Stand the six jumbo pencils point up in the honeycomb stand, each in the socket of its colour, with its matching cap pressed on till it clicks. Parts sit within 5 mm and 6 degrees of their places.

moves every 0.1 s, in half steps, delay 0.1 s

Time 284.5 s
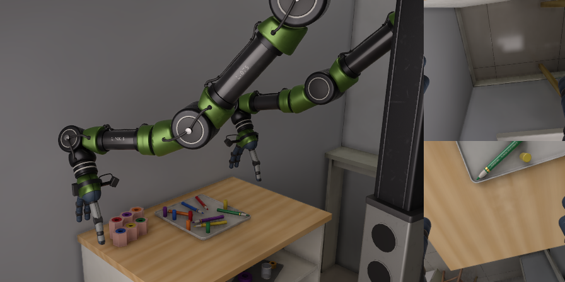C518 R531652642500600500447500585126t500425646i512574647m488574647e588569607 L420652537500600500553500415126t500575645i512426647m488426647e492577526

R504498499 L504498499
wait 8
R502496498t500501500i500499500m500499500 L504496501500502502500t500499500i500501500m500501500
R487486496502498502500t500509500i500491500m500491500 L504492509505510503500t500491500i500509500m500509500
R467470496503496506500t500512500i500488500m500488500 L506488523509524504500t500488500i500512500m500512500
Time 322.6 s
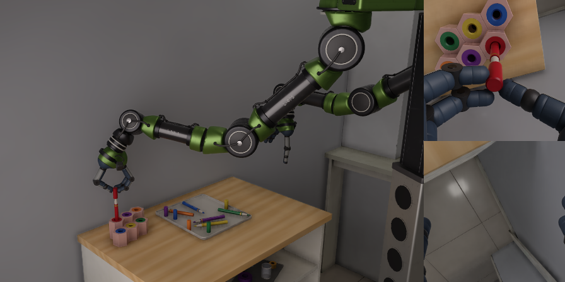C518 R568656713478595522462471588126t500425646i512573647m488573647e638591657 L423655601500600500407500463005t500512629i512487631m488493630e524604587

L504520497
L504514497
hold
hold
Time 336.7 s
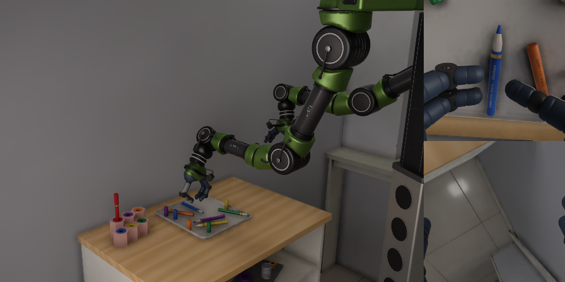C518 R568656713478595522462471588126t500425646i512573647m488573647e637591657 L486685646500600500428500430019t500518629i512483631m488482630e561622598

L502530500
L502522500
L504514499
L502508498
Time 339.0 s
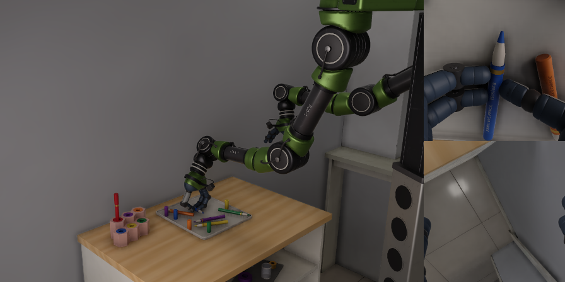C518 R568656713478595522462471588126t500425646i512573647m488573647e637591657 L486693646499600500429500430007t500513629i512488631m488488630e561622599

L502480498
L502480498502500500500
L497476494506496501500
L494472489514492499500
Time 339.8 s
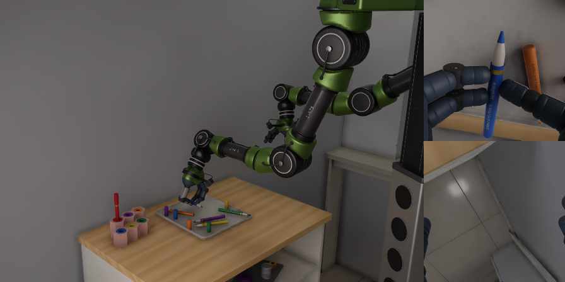C518 R568656713478595522462471588126t500425646i512573647m488573647e637591657 L484684644498599513435509425007t500513629i512488631m488488630e563624594

L459456455578450504500
L457454457580446503500
L458454459582444501500
L456454462581442499500
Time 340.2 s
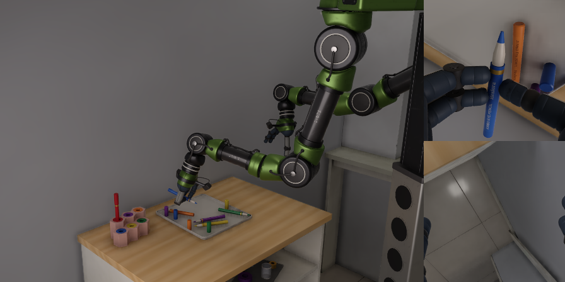C518 R568656713478595522462471588126t500425646i512573647m488573647e637591657 L476677638488585552456542421007t500512629i512488631m488488630e568627583

L456454460580442495500
L454454460580442491500
L453452456579444489500
L451454454579444487500
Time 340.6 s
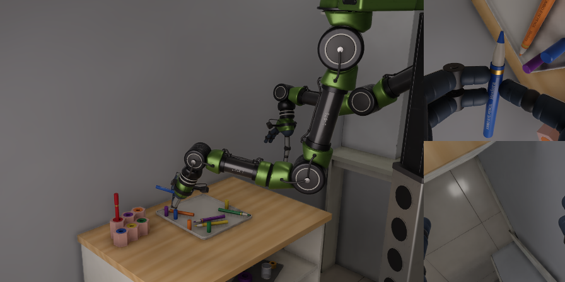C518 R568656713478595522462471588126t500425646i512573647m488573647e637591657 L468668632466553578483578440007t500512629i512488631m488488630e574628577

L448452453579444485500
L448454449580444483500
L447454447580446481500
L449458445582448480500
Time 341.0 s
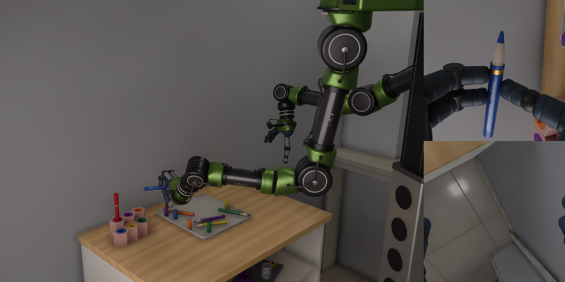C518 R568656713478595522462471588126t500425646i512573647m488573647e637591657 L458659624441518579505598481007t500512629i512488631m488488630e576629574

L448460443581450478500
L448464439581450476500
L447470437583452474500
L449476434583454474500
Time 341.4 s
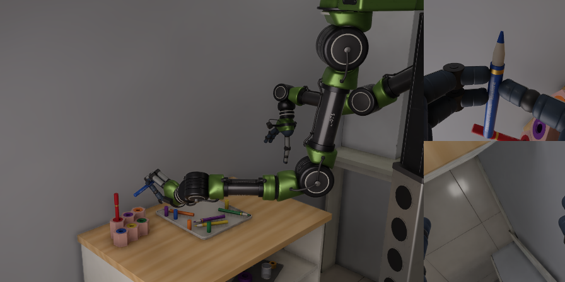C518 R568656713478595522462471588126t500425646i512573647m488573647e637591657 L448652614419493559516593533007t500512629i512488631m488488630e576629573

L451482434584456472500
L451486434584458472500
L451492436584460472500
L452498438584462472500
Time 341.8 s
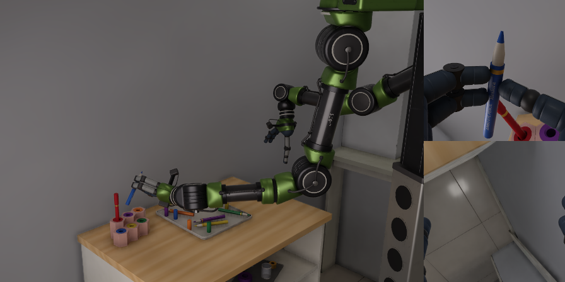C518 R568656713478595522462471588126t500425646i512573647m488573647e637591657 L438649602405486528514561578007t500512629i512488631m488488630e573628573

L457508443582466470500
L462516452576472473500
L474522468555480481500
L488524482533488490500
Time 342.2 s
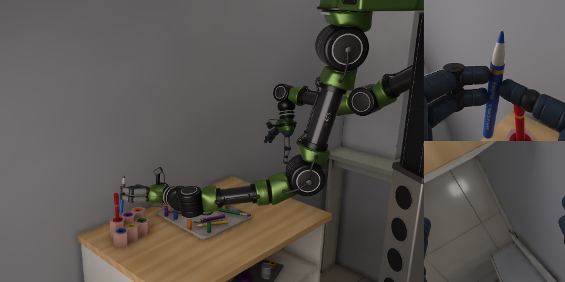C518 R568656713478595522462471588126t500425646i512573647m488573647e637591657 L429650591400496502502514599007t500512629i512488631m488488630e568628573

L497516493
hold
hold
hold
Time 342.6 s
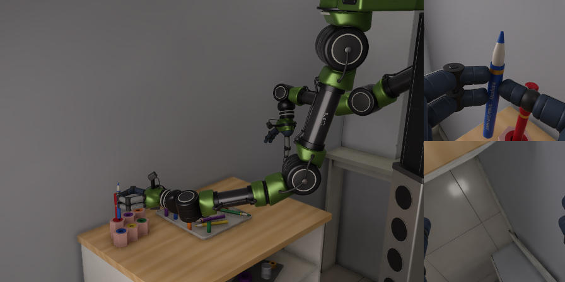C518 R568656713478595522462471588126t500425646i512573647m488573647e637591657 L427654589400500497497500600007t500512629i512488631m488488630e566627573

L506506497500500498500
L507516495502500498500
L509530494504500497500
L507538495
L506540497
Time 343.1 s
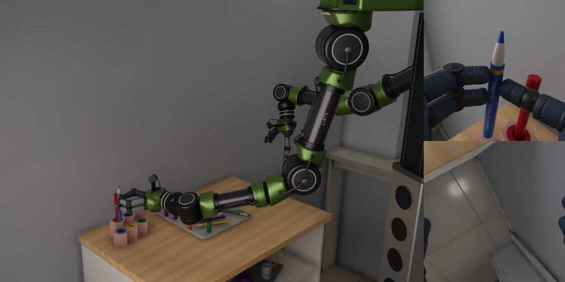C518 R568656713478595522462471588126t500425646i512573647m488573647e637591657 L428657588400502497497499600007t500512629i512488631m488488630e566627573

L504536497
L504528497
L504522499
L504518499
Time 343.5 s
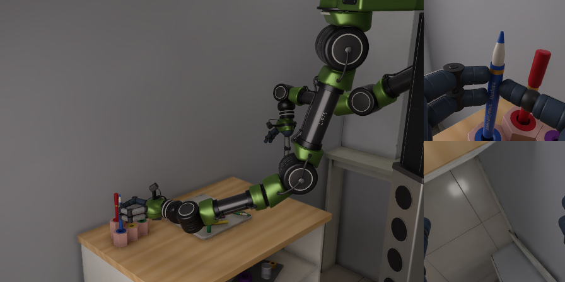C518 R568656713478595522462471588126t500425646i512573647m488573647e637591657 L428663588400502497497498600007t500512629i512488631m488488630e563626573

L502518500
L502520498
L502524498
L502526500
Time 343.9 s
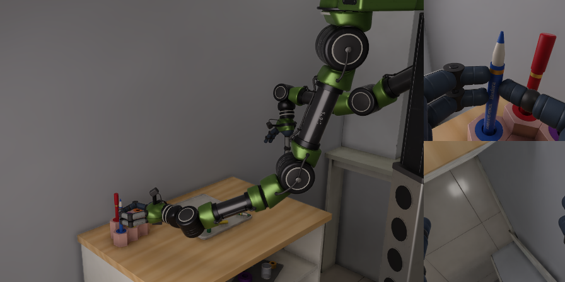C518 R568656713478595522462471588126t500425646i512573647m488573647e637591657 L428667588400502497497499600007t500512629i512488631m488488630e561626573

L504528499
L502522500
L502516498
hold
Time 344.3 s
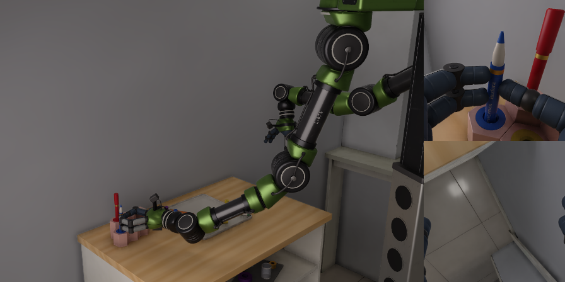C518 R568656713478595522462471588126t500425646i512573647m488573647e637591657 L428672588400502497497499600007t500512629i512488631m488488630e558625573

L504502499
hold
hold
hold
Lt500498499
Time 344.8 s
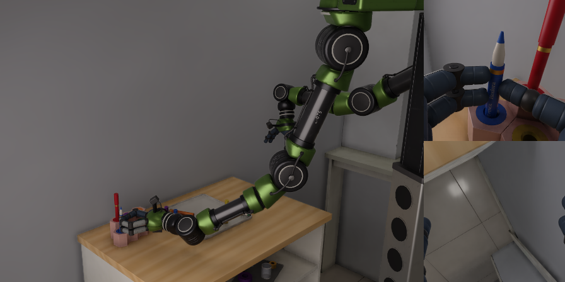C518 R568656713478595522462471588126t500425646i512573647m488573647e637591657 L428674588400502497497499600007t500512629i512488631m488488630e557624573

Lt500499500i500501500m500501500
Lt500501500i500499500m500499500
Lt500502500i500498500m500498500
Lt500504500i500496500m500496500
Lt500504500i500496500m500495500
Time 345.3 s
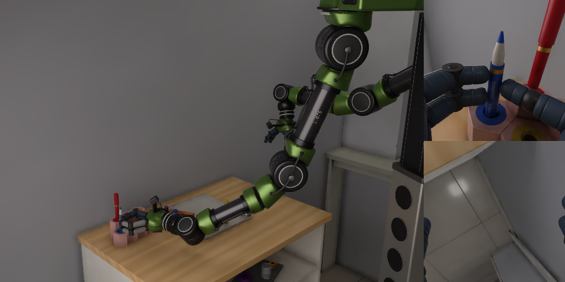C518 R568656713478595522462471588126t500425646i512573647m488573647e637591657 L428674588400502497497499600010t500514629i512487631m488487630e557624573

Li500496500
Lt500502500
hold
Lt500501500
